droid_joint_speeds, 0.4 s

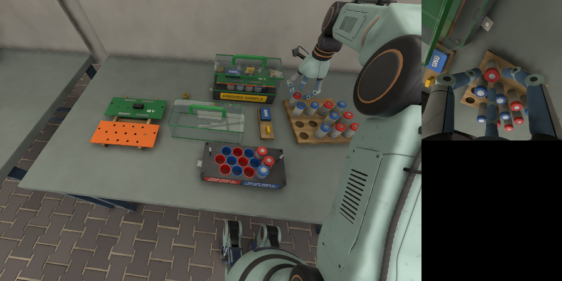R joints 7 34 63 1 72 74, 588 -71 943, 0 0 -100, 15 -99 0, 43, tips 0 -30 146, 26 15 147, -26 15 147. Torso joints 184. Base. Camera 45 218 1417, 50 6 -86, 12 -99 0

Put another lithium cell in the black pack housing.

[0.00, 0.03, 0.07, 0.00, -0.10, 0.00, 0.81, 0.000, 0.010, 0.002, -0.012, -0.004, 0.000, 0.011, -0.006, 0.000, 0.000, 0.000, 0.000, 0.000]
